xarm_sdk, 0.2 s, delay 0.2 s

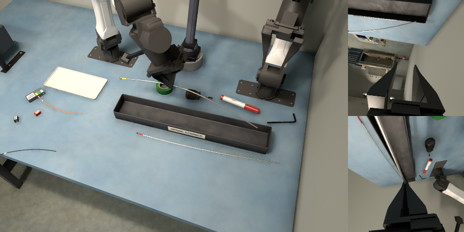R 267 27 970, -2 54 -84, -100 -2 1, 1. L 214 284 1070, 72 -8 -69, 10 99 -1, 39. Camera 768 251 1592, -53 -23 -82, -34 94 -4
right.set_servo_cartesian([266.9, 27.2, 969.6, 179.3, 32.7, -89.1])
right.set_gripper_position(8)
left.set_servo_cartesian([213.6, 284.2, 1070.5, -178.8, 46.3, 174.9])
left.set_gripper_position(446)

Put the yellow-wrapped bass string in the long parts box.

right.set_servo_cartesian([266.8, 27.0, 969.8, 179.4, 32.8, -89.0])
right.set_gripper_position(0)
left.set_servo_cartesian([212.1, 288.4, 1073.2, -178.0, 46.5, 178.2])
